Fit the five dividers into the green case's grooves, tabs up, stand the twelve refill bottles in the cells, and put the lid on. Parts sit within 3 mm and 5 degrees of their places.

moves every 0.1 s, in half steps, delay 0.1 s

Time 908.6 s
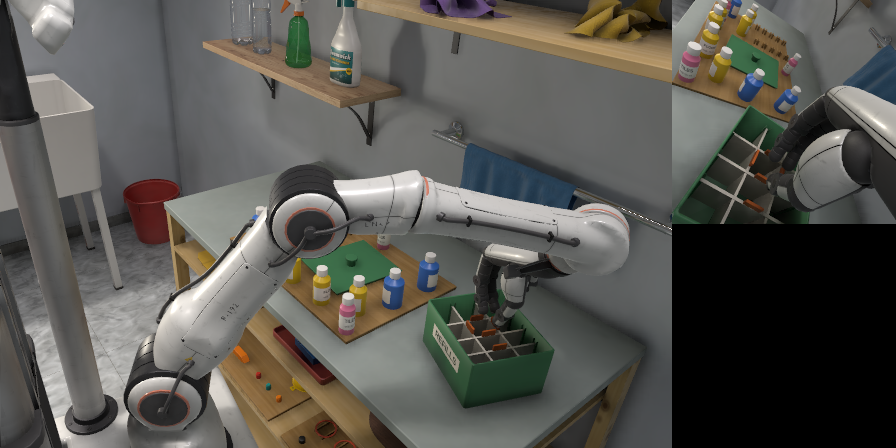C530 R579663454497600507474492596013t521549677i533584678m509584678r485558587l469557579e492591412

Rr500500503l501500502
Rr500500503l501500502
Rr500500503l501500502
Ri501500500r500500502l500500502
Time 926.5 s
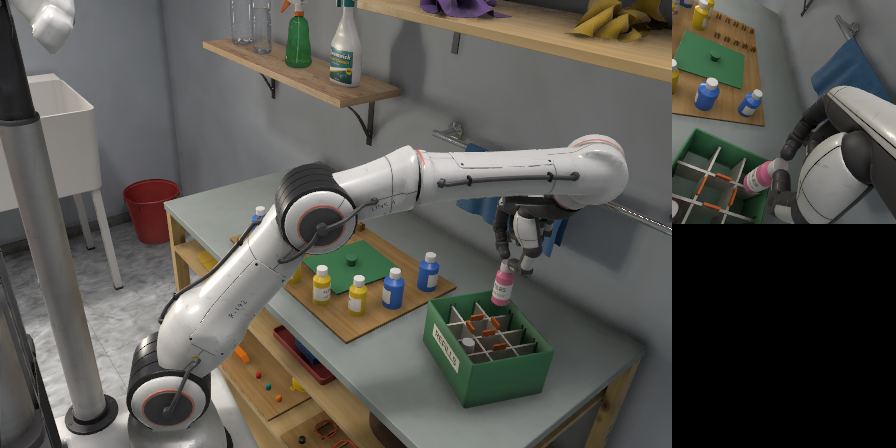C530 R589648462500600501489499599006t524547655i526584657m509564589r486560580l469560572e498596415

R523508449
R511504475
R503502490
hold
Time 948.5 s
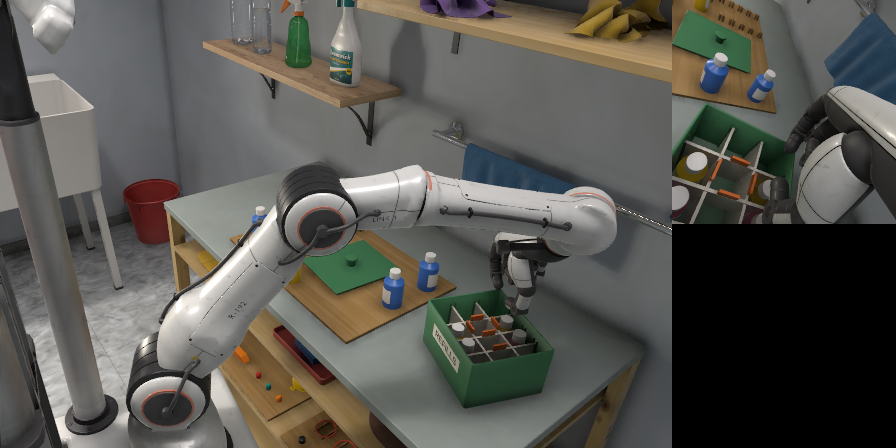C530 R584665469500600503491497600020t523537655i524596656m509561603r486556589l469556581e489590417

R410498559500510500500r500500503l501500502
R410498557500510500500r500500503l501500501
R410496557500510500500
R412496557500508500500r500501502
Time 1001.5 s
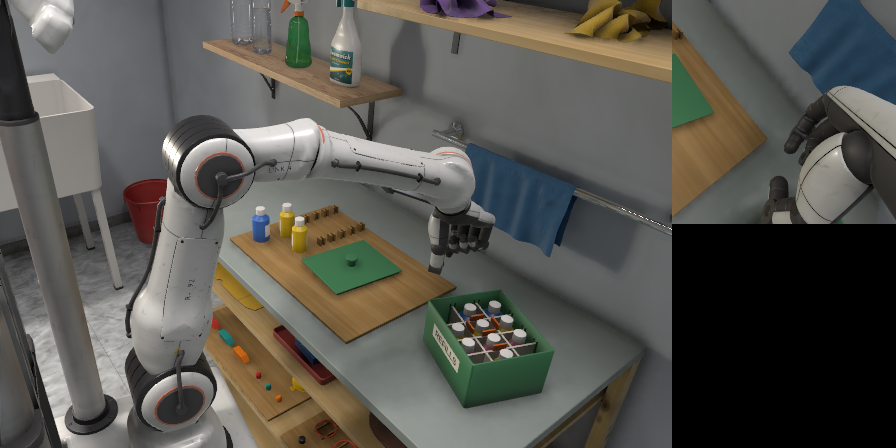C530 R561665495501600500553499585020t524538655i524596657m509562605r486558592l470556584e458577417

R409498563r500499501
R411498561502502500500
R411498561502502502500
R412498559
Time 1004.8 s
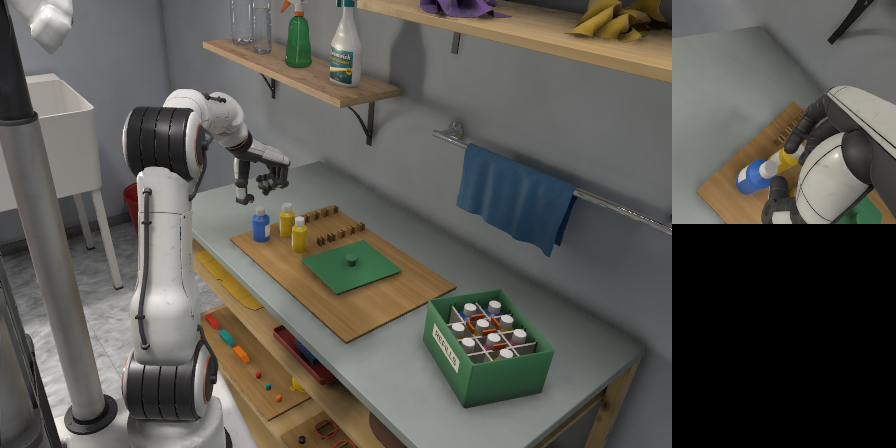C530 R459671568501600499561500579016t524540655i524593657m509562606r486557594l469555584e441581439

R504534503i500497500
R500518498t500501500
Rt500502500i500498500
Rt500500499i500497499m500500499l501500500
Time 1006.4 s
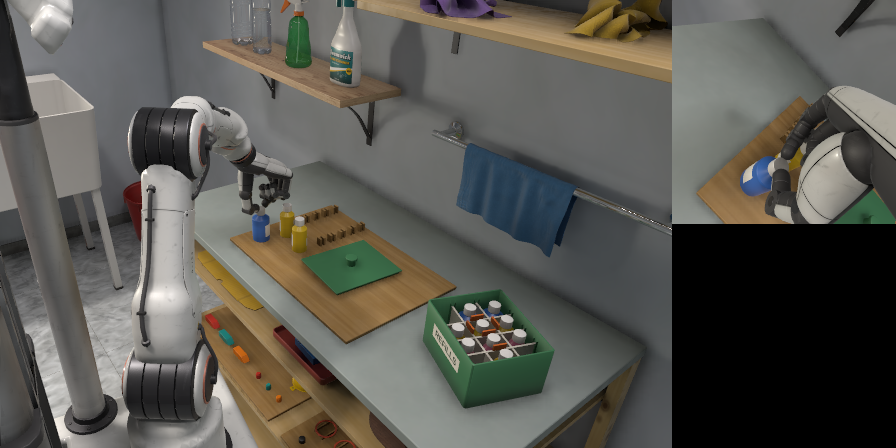C530 R460677569501600500561500579005t525547655i526584656m509561597r486557587l470556578e441581441

R509464489m500500496r500501496l500501497
R521442477m500501496r499501496l500501497
R537426463
R549422452
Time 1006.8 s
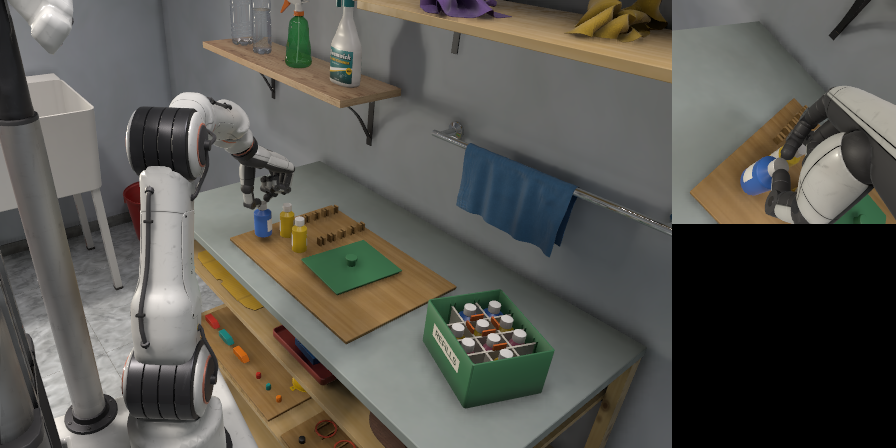C530 R462670567501600500561500579005t524547655i526584656m509562591r486558582l470558574e442580437

R554420445t502517492m500502499r500502499l500501499
R558422443
R563436438
R567452432r499502499
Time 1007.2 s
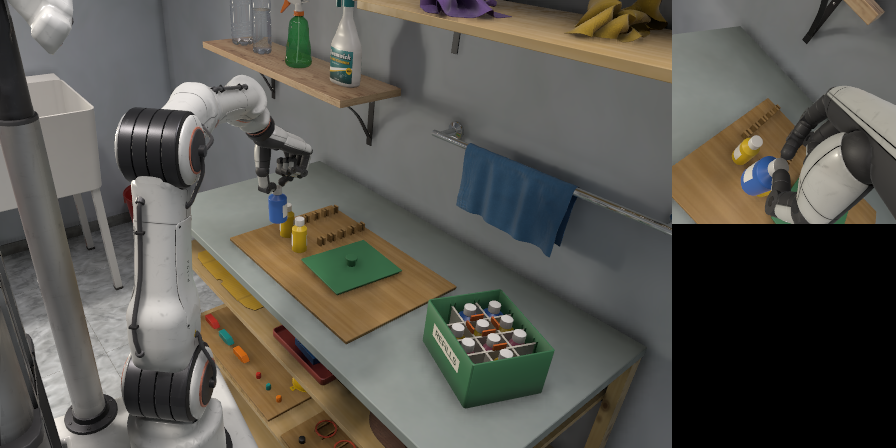C530 R475652554500600500561499579006t524547655i526584656m509564589r486560580l469559572e443576421

R574470425
R577486423
R579496424
R579498422
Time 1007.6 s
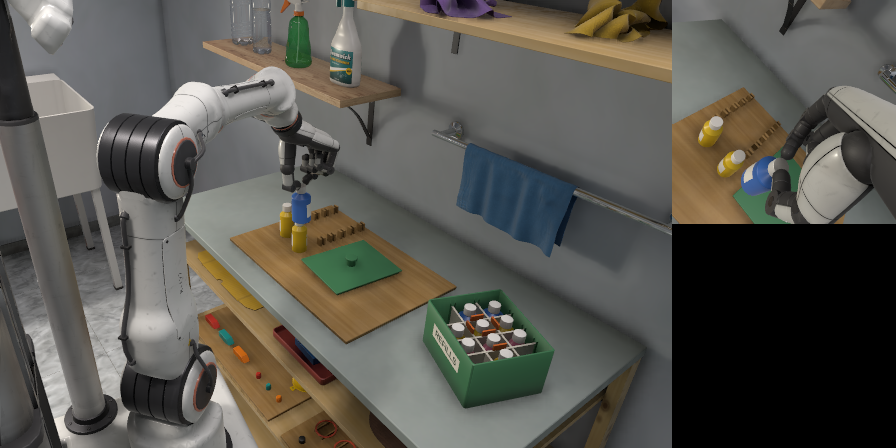C530 R489647540500600500561500580006t524547655i526584656m509564589r485561579l469559572e442575412

R579498422
R579498422
R577498421
R577498421
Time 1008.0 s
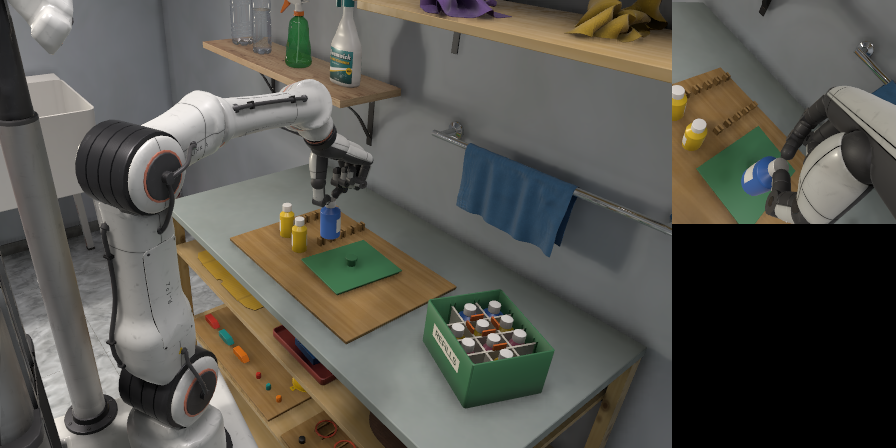C530 R506647524500600500560500580006t524547655i526584656m509564589r485561579l469559572e439575404

R579498422
R577500421
R577500421
R579498422
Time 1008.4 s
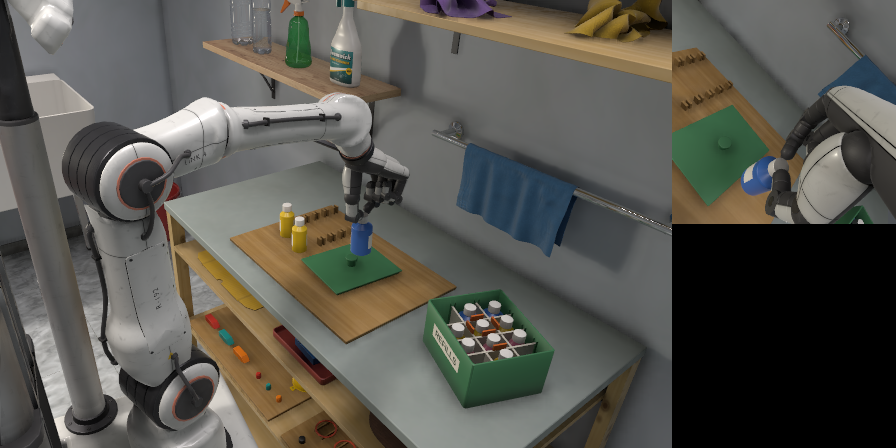C530 R523647507500600500560500580006t524547655i526584656m509564589r485561579l469559572e436575403

R579498424
R577500423
R577502423
R579500422
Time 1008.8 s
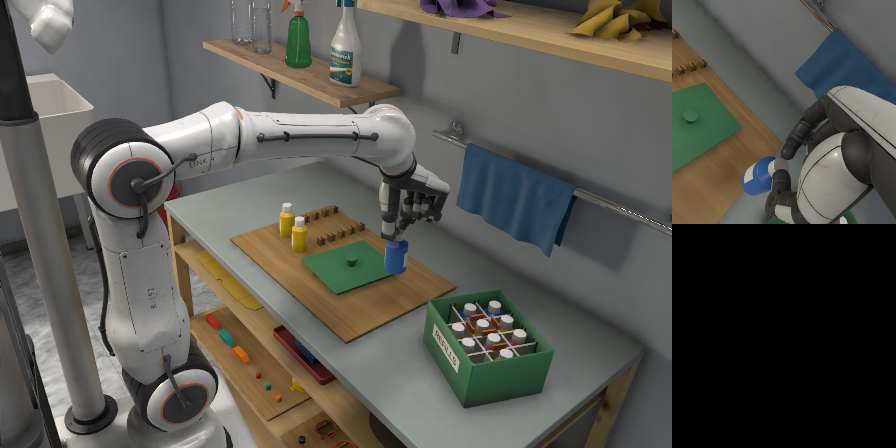C530 R542647488500600500560500580006t524547655i526584656m509564589r485561579l469559572e439575406

R577504423
R572508425
R558510439
R542508457
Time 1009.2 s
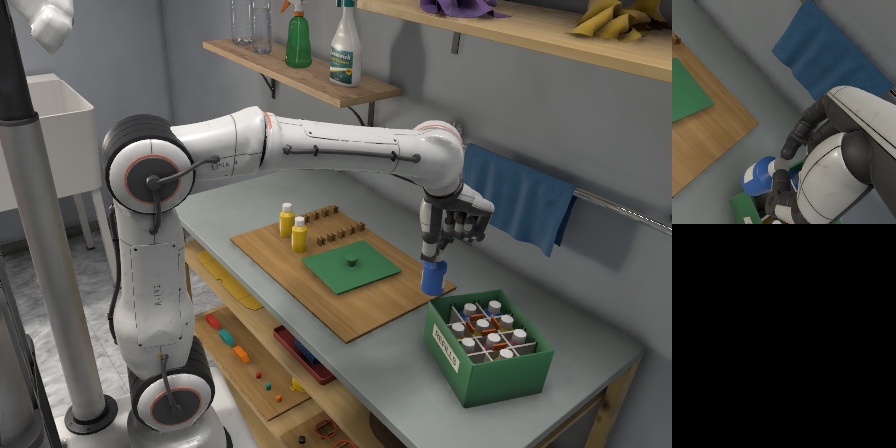C530 R558649472500600500560500580006t524547655i526584656m509564589r485561579l469559572e446575409

R519504478
R505500493
hold
hold
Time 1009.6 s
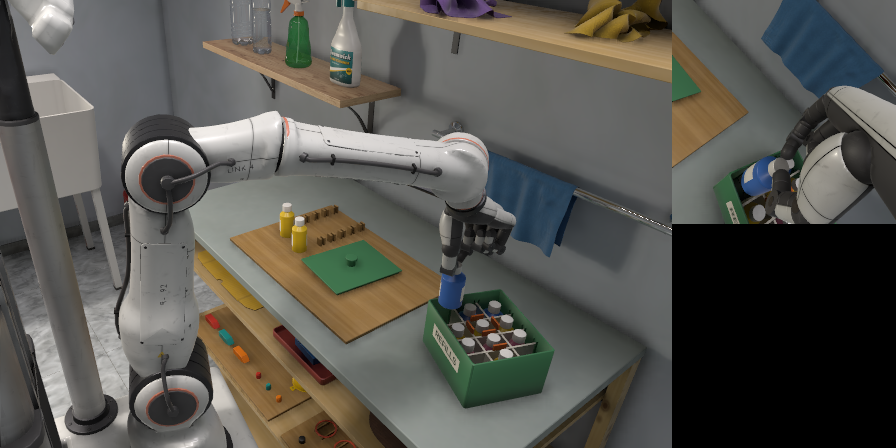C530 R562650468500600500560500580006t524547655i526584656m509564589r485561579l469559572e448575410

hold
hold
R496498499
R496498501
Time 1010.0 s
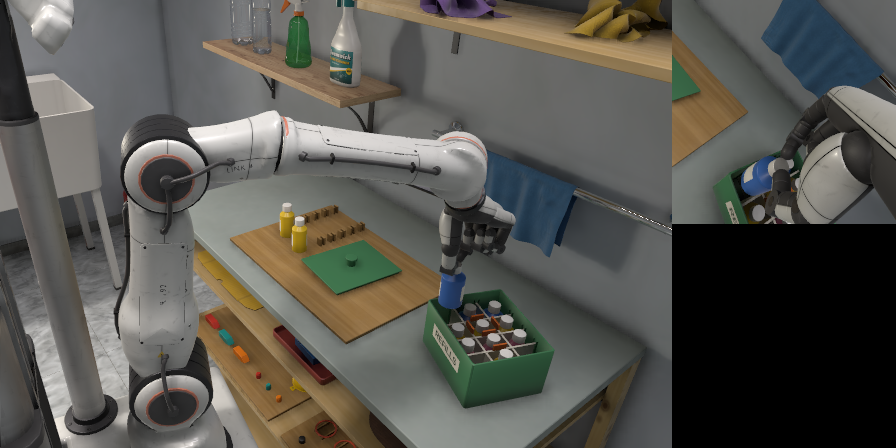C530 R562650468500600499561500580006t524547655i526584656m509564589r485561579l469559572e448575410

hold
hold
Rt503517492i502485493
hold
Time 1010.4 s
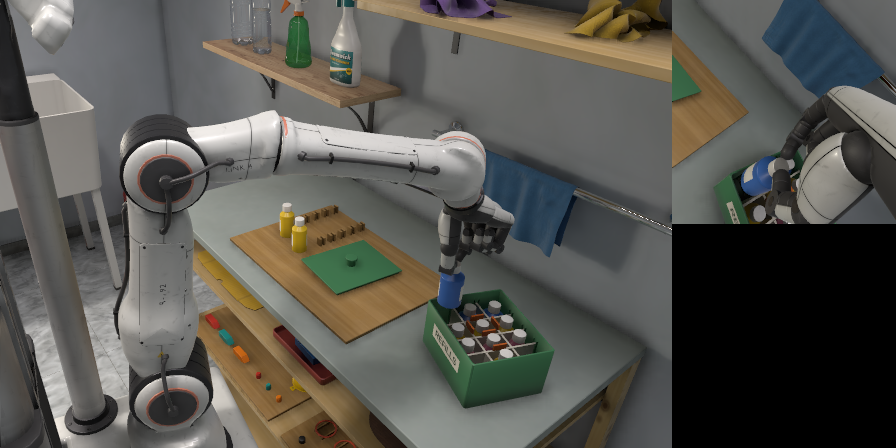C530 R562650468500600499561500580006t524547655i526584656m509564589r485561579l469559572e448575410

R498508498
R497528496
R497546496
R498558498
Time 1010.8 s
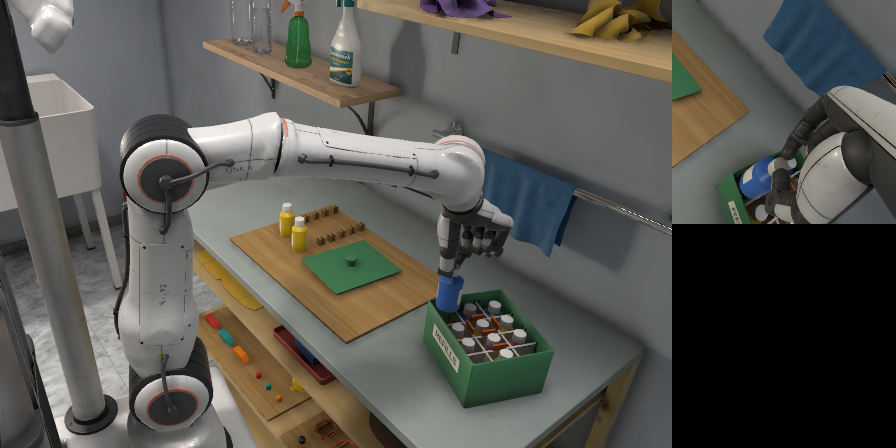C530 R562654468500600499561500580006t525548655i525585657m509564589r485561579l469559572e448575410

R500568502500500502500
R499578504498500502500
R500570502
R500550500
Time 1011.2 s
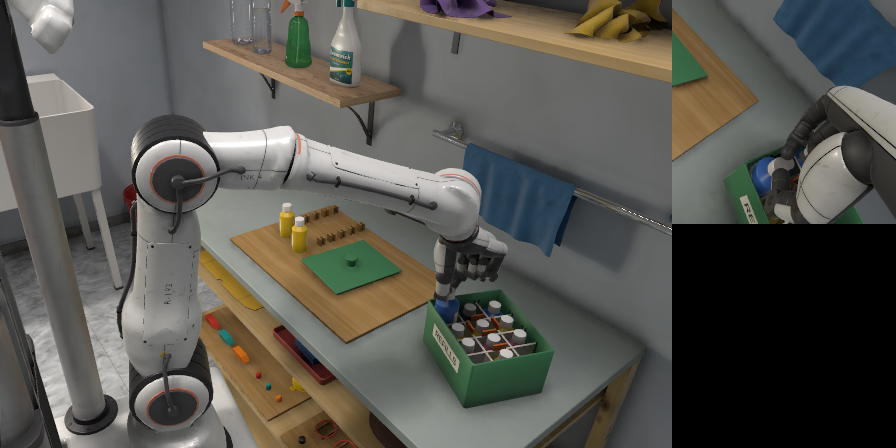C530 R562668468499600499560502580005t525548655i525585657m509564589r485561579l469559572e452576411

R498526500500500500500
R498508500
hold
hold
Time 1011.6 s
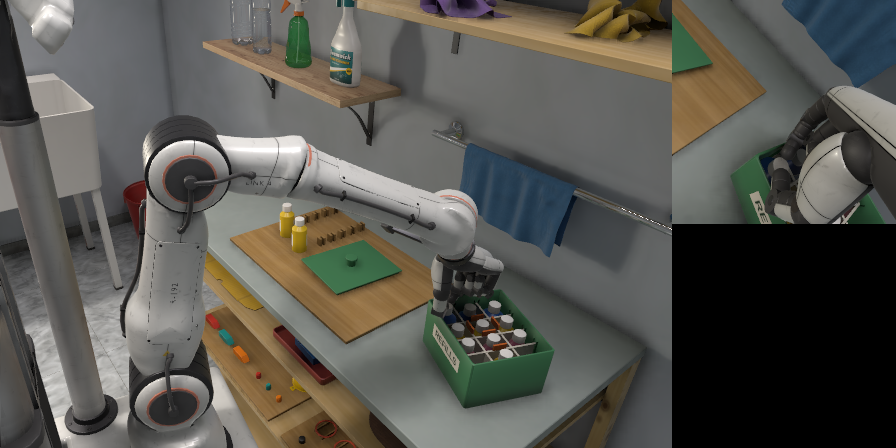C530 R562675469498600498560503580005t525548655i525585657m509564589r485561579l469559572e454576412

Rt501512494i502488493
R498498498500502500500t501504498i501496498
Rt500499500i500501500
R498494500t500498500
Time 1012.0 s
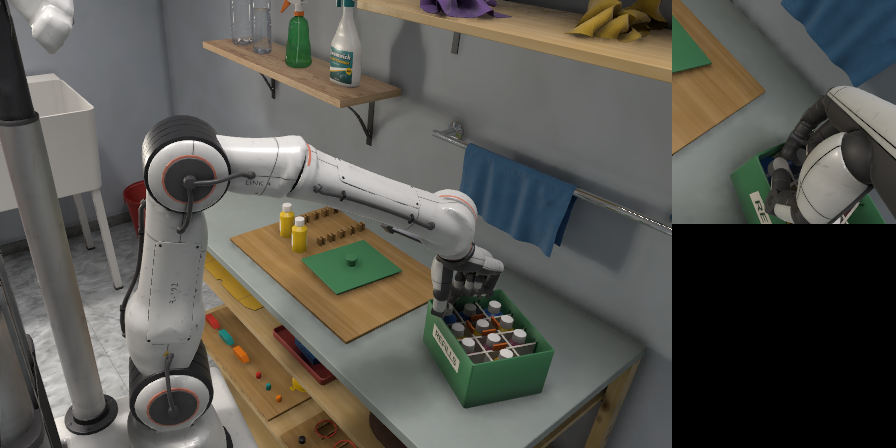C530 R562675469498600498561503579006t525547655i525585657m509564589r485561579l469559572e454576412

R500486500t500497500i500503500
R500478500t499494500i499506500m500499505r500499502l500499502
R498458500t499491500i499510499m500498510r500497509l501497508
R491444507500498500500t499493500m500497511r500499507l501498505
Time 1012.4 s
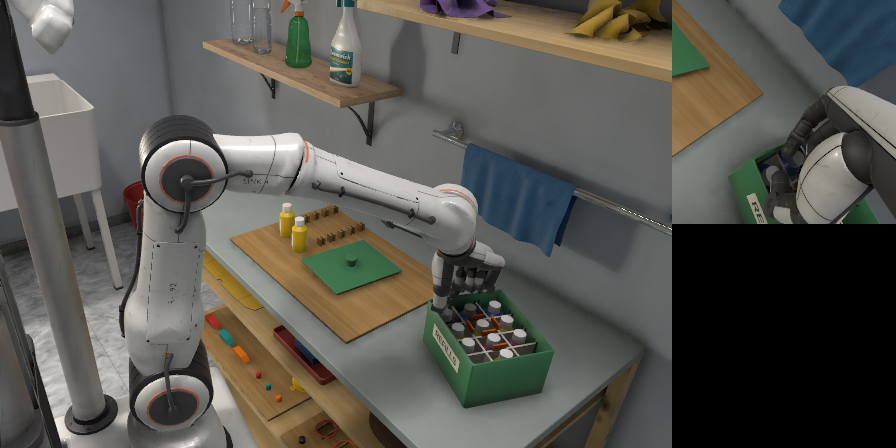C530 R562670469498600498561503579014t524542655i524591657m509563594r486559583l469558575e452576411

R467454534m500499509r500499504l502497505
R439482565500496500500m500500506r500500503l501498504
R423498583l501498504
R423500583500496500500m500500502r500500503
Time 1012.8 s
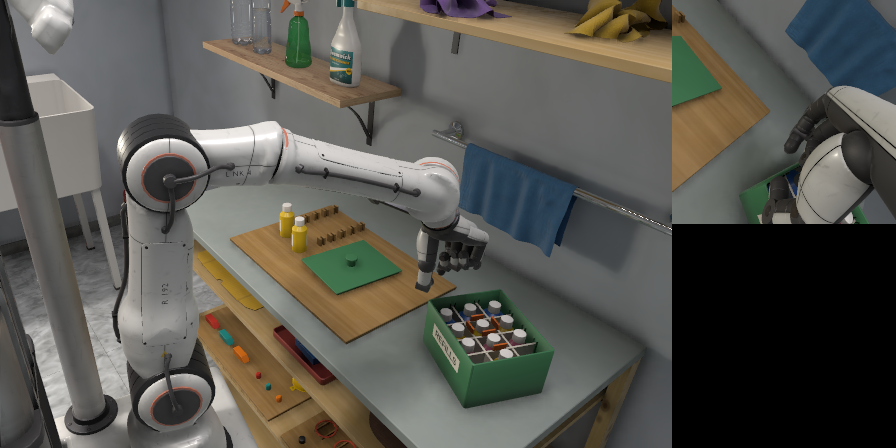C530 R551665481499600498559502580020t524537655i524596656m509562604r486558589l470555581e445575410

R423500581502496500500r500500503l501500502
R425500583502496500500r500500503
R425500583502496500500l500501502
R425498581504496501500r500499502
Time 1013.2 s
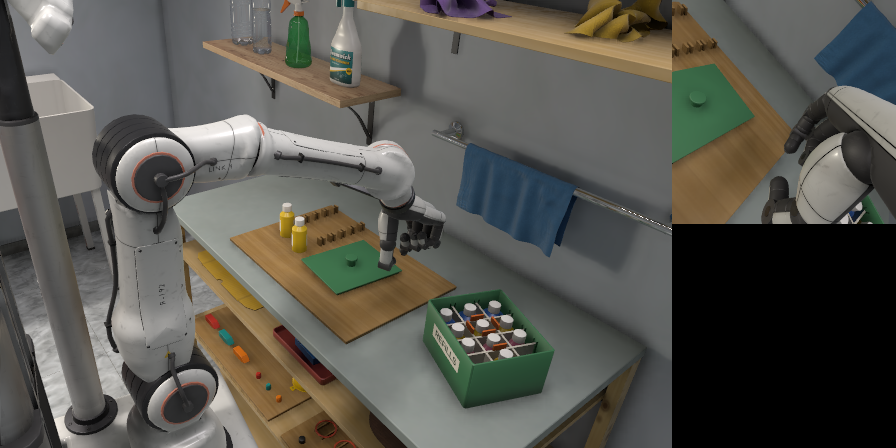C530 R537665497500600497558502582020t524537655i524596656m509562605r486558592l470555583e442575408

R423498581504496501500
R425500581502496500500
R425500581502496500500
R425500581504496501500
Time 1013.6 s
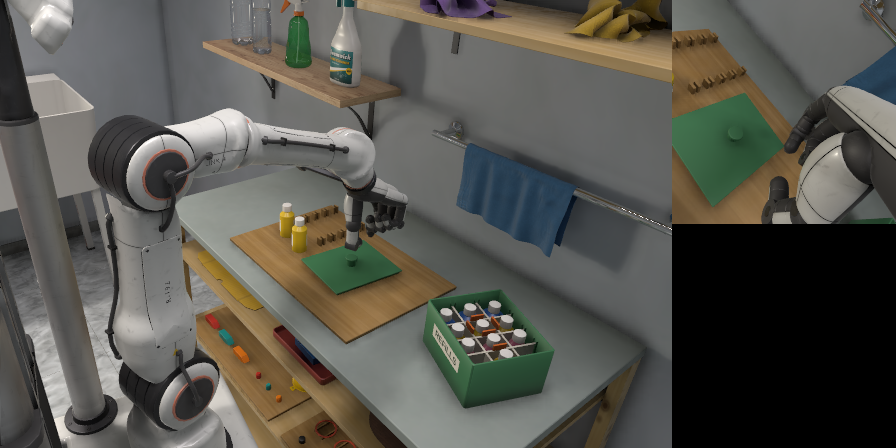C530 R519665517500600498555502583020t524537655i524596656m509562605r486557594l469555585e442575409

R423498581504496501500
R423498581502494502500
R425498583
R425500583504496501500
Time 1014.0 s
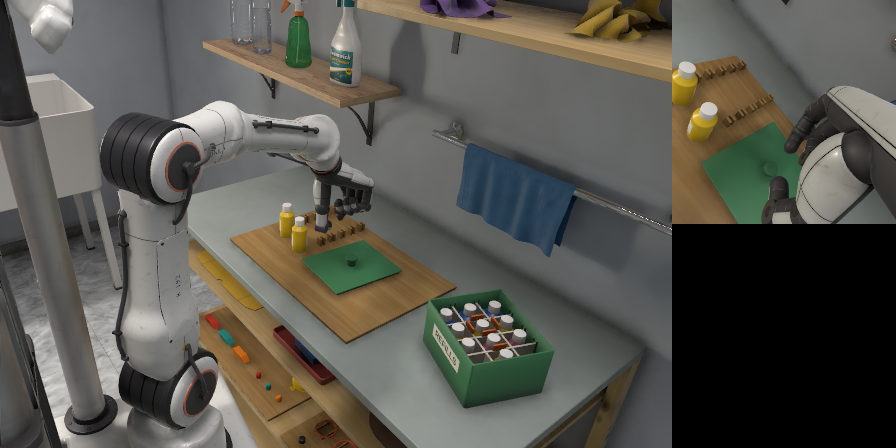C530 R502665535500600498553501585020t524537655i524596656m509562605r486557594l469555585e445575415

R425506581504496501500
R430510575
R442514561
R460510541502498500500
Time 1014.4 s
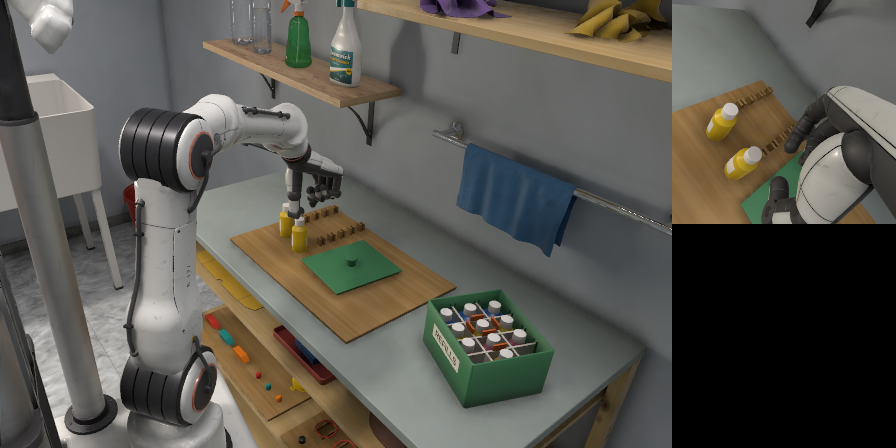C530 R488667550501600499551501586020t524537655i524596656m509562605r486557594l469555585e446576423

R479506519
hold
hold
hold
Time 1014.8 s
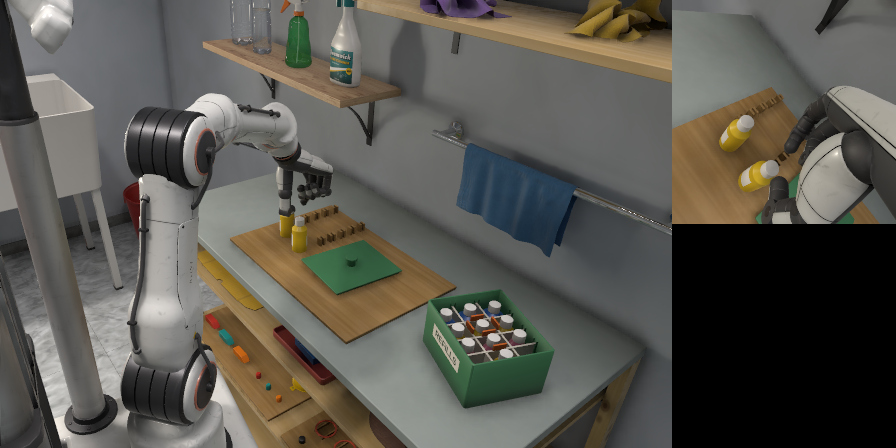C530 R484668555501600499551500586020t524537655i524596656m509562605r486557594l469555585e446577427

hold
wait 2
R502496498
hold
hold
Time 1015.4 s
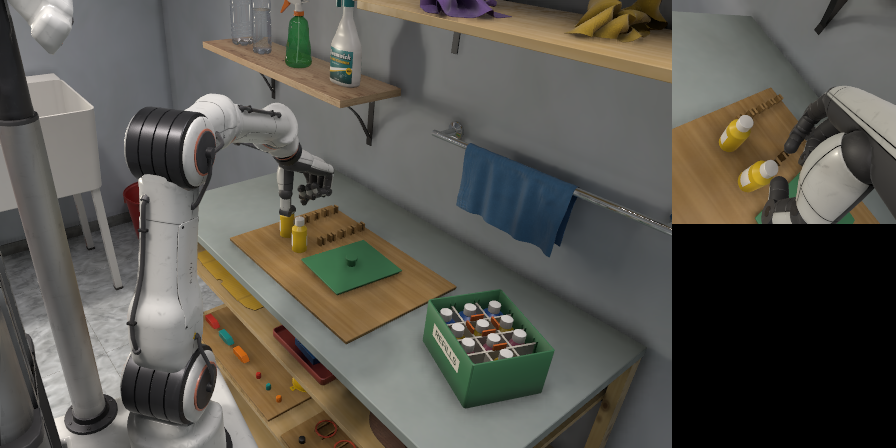C530 R485668554501600499551500586020t524537655i524596656m509562605r486557594l469555585e446577427

hold
R503518504t500505500i500495500
R507538511
R507546509i500495500
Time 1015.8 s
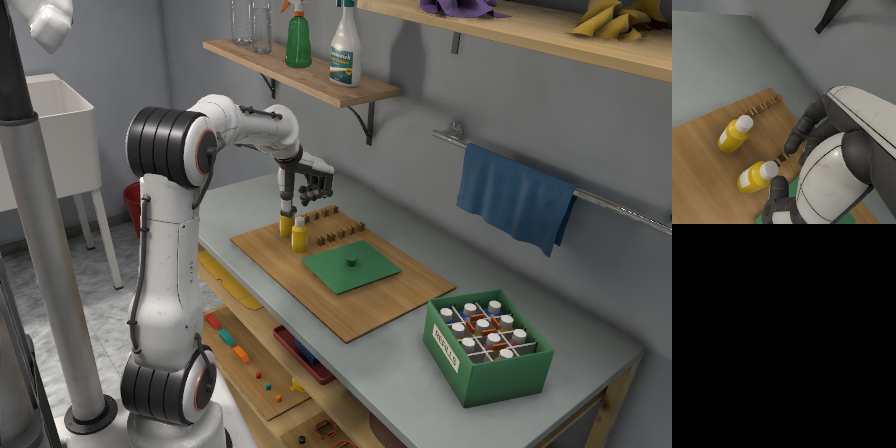C530 R485671555501600499551500586016t524540655i524594656m509562605r486557594l469555585e446577428

R502534502t500502500i500496500
R500518498502500500500
Rt500502500i500498500
Rt500499499i500498499
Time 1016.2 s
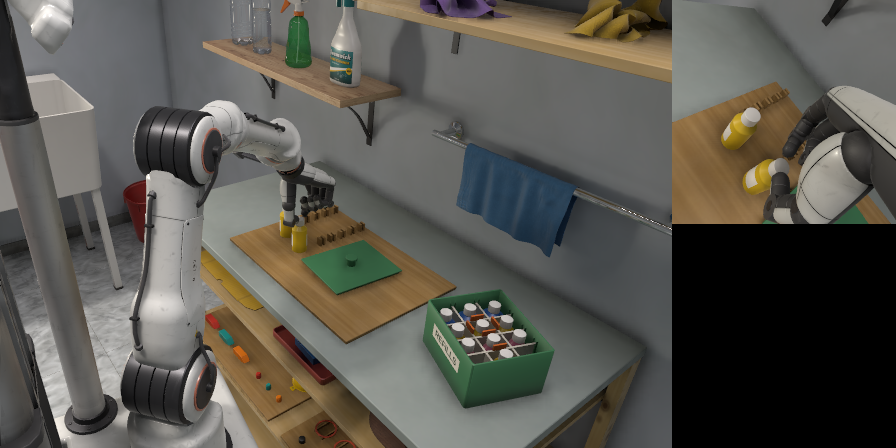C530 R486677557500600500551500586011t524543655i525589657m509562605r486557594l469555585e447578431

Rt501504498i501494498m500500498r500500498l501501498
Rt500503500i500497500m499500501r500500501l501500500
Rt500504501i500496501r500500501
R500498498500502500500t500503501i500497501
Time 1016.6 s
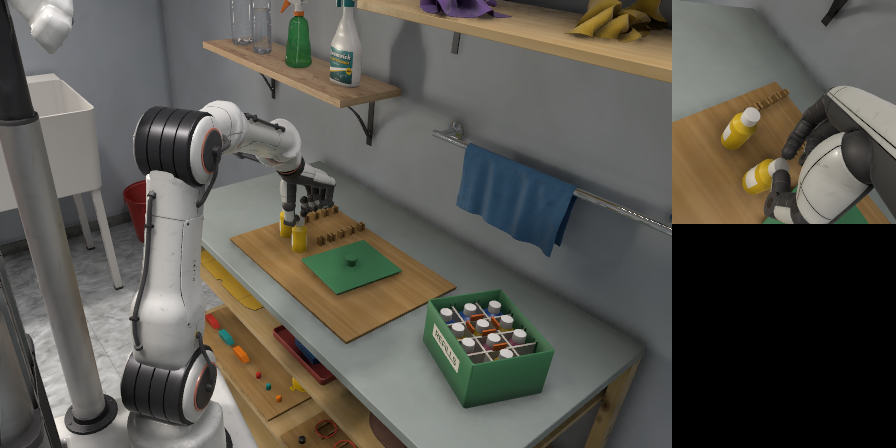C530 R486677557500600500551500586006t524546654i525586657m509561605r486557594l470555584e447578431

Rt500503500i501495500
R498500498500500500500t500502498i500497498m500501500r500500499
Rt501508496i502491495m500501497r500500496l500501497
Rt502514493i503487493m500500495l501500496
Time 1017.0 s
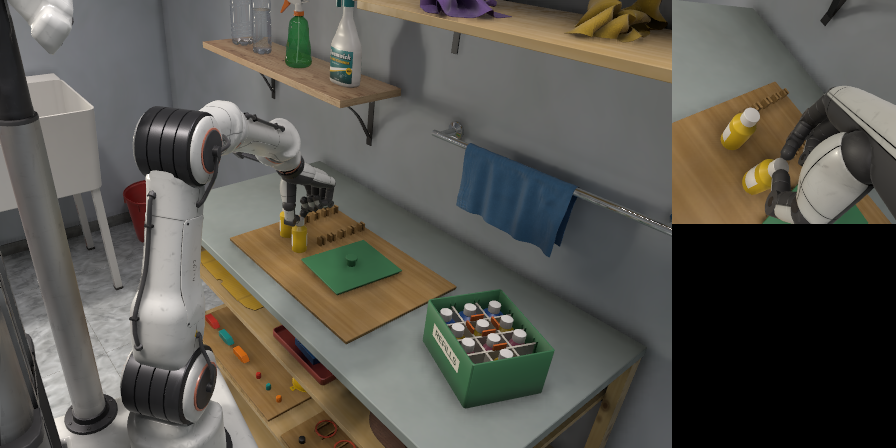C530 R486677557500600500551500586005t524546655i525584657m509561605r486557594l470555584e447578431

R500498498t502516492i503485492r500500496l501501496
Rt502517492i502484492m500500495r500500496l501501496
R500494498m501500496r500500496
R501486496m501500496r500501496l500501497
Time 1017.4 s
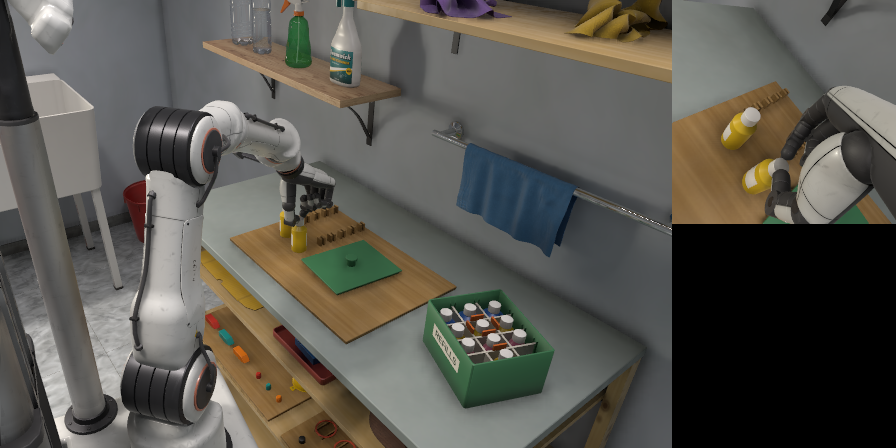C530 R486677557500600500551500586005t524546655i525584657m509562599r486557588l470557579e447578431

R505462493m500500496r500501496l500501497
R512440485m500500496r500501496l500501497
R533432464m500500496r500501496l500501497
R556436443m500501496r500501497l500501497
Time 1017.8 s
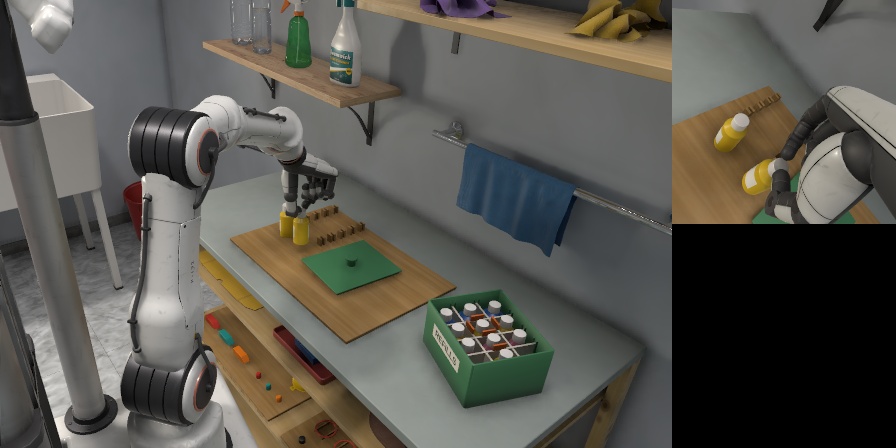C530 R488668554501600500551500586005t524546655i525584657m509562594r486558583l470558575e447578428

R567438432
R568440430m500502498r499502498l500501498
R570444428
R570450427
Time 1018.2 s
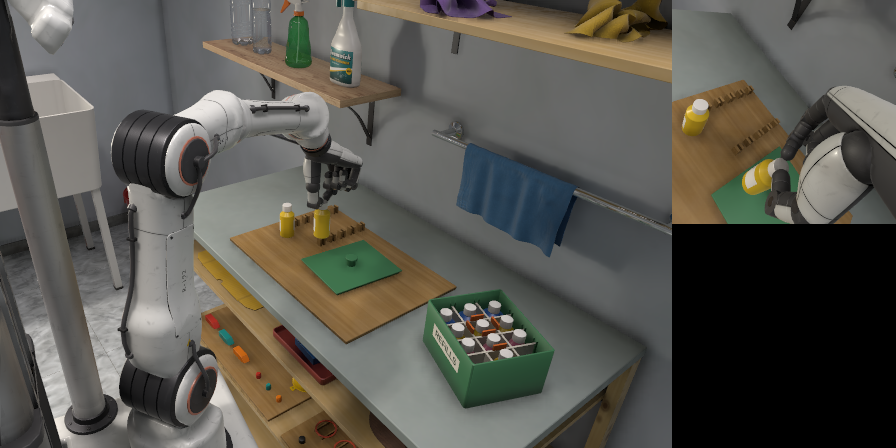C530 R504654538500600500551500586006t524546655i525584657m509564590r486560580l469559572e445575415

R573460423
R577470419
R577484419
R579494418
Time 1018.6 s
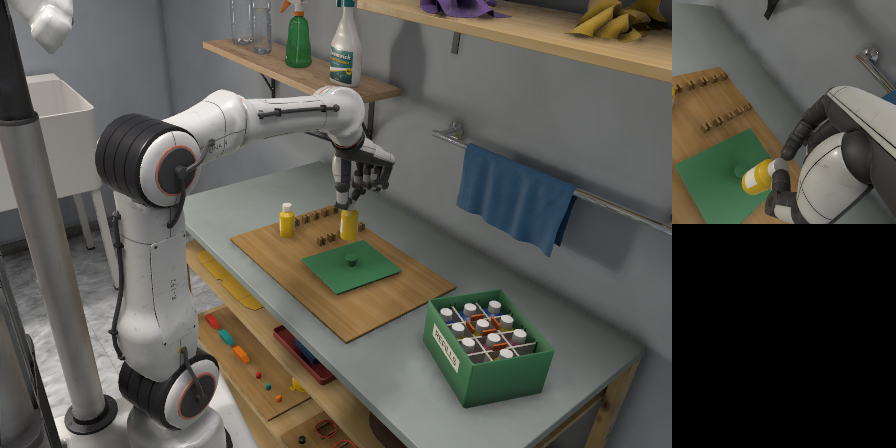C530 R517648524500600500551500586006t524546655i525584657m509564590r486560580l469560572e443575411

R580498416
R580498416498500500500
R579498418
R577498419
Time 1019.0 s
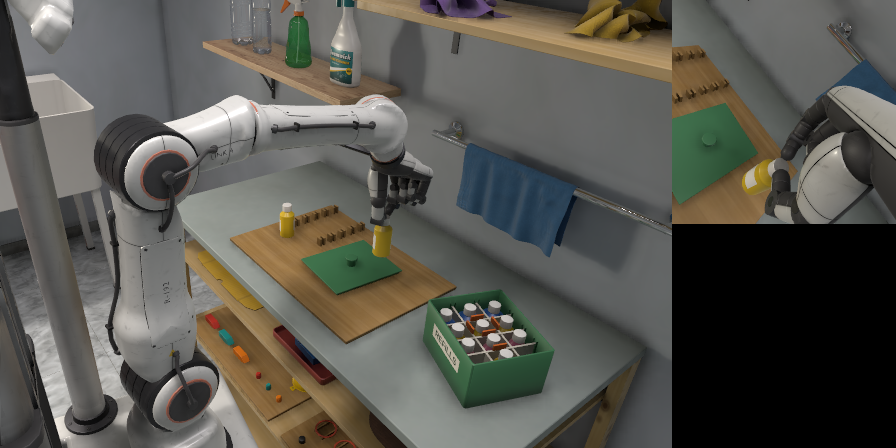C530 R535648506500600501550500586006t524546655i525584657m509564590r486560580l469560572e443575409

R577500417
R577498419
R577498419
R577500417
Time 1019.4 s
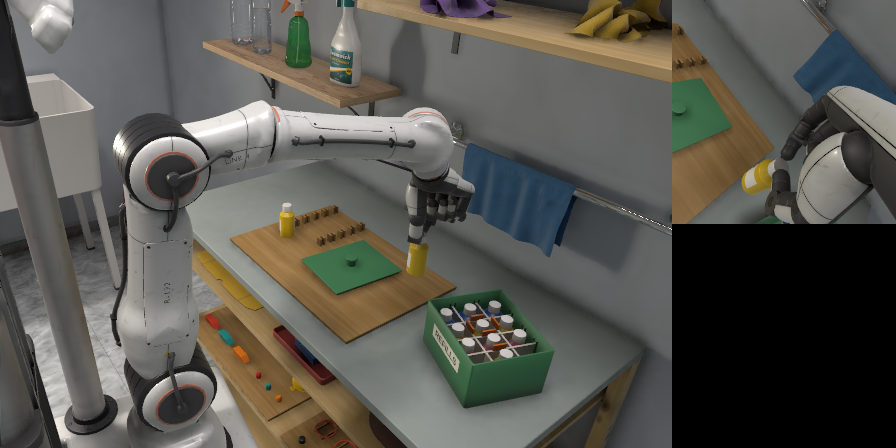C530 R554648487500600500550500586006t524546655i525584657m509564590r486560580l469560572e449575411

R575500419
R577498419
R577498419
R575500419
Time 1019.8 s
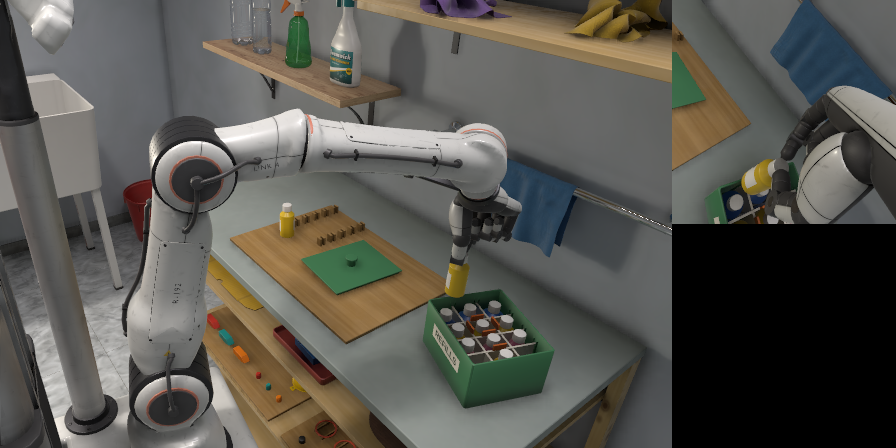C530 R568648471500600500550500586006t524546655i525584657m509564590r486560580l469560572e456576412

R575500421
R577500419
R575502419
R573506423
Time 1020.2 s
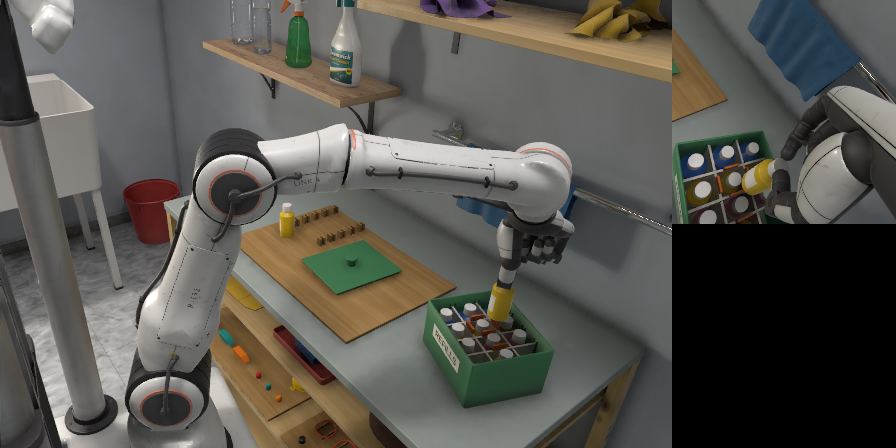C530 R587648452499600500550500586006t524547655i525584657m509564590r486560580l469560572e473581411

R556508439
R540508457
R519502478
hold
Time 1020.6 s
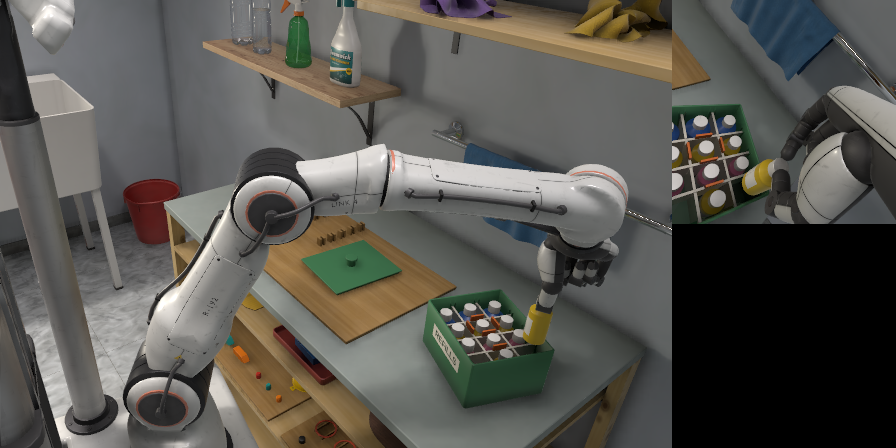C530 R597650442499600500550500586006t524547655i525584657m509564590r486560580l469560572e481585409

hold
R496498499
R498502500
R498518502
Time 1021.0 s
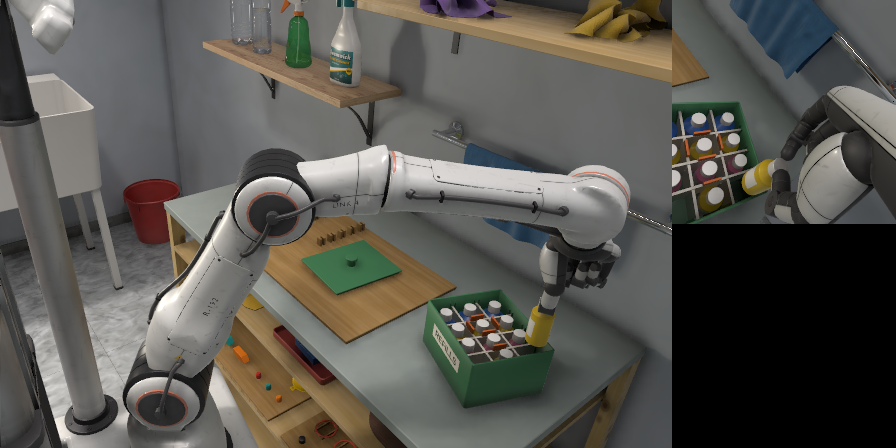C530 R597650442500600500551500586006t524547655i525584657m509564590r486560580l469560572e482585409

R495536505
R496550503
R498558500
R498572498502500498500
